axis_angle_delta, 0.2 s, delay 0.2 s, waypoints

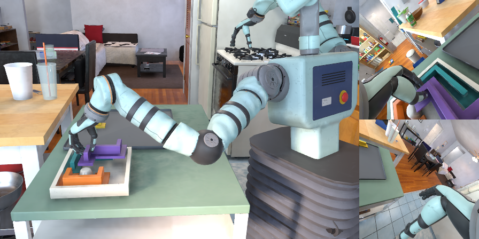R 339 47 1192, 0 0 -100, 100 0 0, 81, tips 13 -10 103, 18 89 104, 3 90 105. L 230 735 950, 5 -17 -98, -49 -86 12, 9, tips 13 -28 104, 17 -49 105, 4 -50 105. Base. Camera -592 995 1345, 77 -54 -34, -57 -82 2

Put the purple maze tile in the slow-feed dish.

right position: 0.0 0.0 0.0; rotation: 0.77 -0.64 -0.06 0.1
left position: -0.1 0.0 -0.7; rotation: 0.25 0.20 0.95 1.7; gripper: 0.0; thumb: 0.1 -1.1 -0.3; index: 0.0 0.6 -0.2; middle: 0.0 0.3 -0.2
base: 0.0 0.0 -0.1
